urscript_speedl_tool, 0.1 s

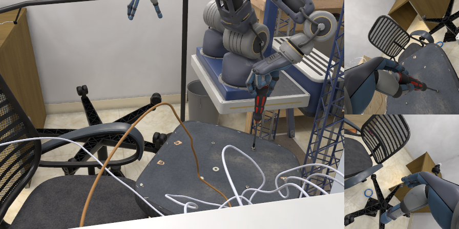R -89 337 1221, 0 100 0, -98 0 -18, 81, tips 13 -10 103, 18 89 104, 3 90 105, -11 90 102. L 240 438 855, -4 100 -1, 100 4 0, 21, tips 14 -20 104, 21 -52 105, 7 -55 105, -8 -36 47. Camera 1289, 0 51 86, 100 -1 0

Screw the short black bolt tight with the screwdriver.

speedl(in_tool([0.002, 0.000, 0.000, 0.00, 0.00, 0.00]), a=5) # right
rq_move(0) # right
set_thumb([0.000, 0.000, 0.000]) # right
set_index([0.000, 0.000, 0.000]) # right
set_middle([0.000, 0.000, 0.000]) # right
set_ring([0.000, 0.000, 0.000]) # right
speedl(in_tool([0.006, 0.007, -0.001, -0.01, 0.11, 2.13]), a=5) # left
rq_move(238) # left
set_thumb([0.000, 0.000, 0.000]) # left
set_index([0.000, 0.000, 0.000]) # left
set_middle([0.000, 0.000, 0.000]) # left
set_ring([0.000, 0.000, 0.000]) # left
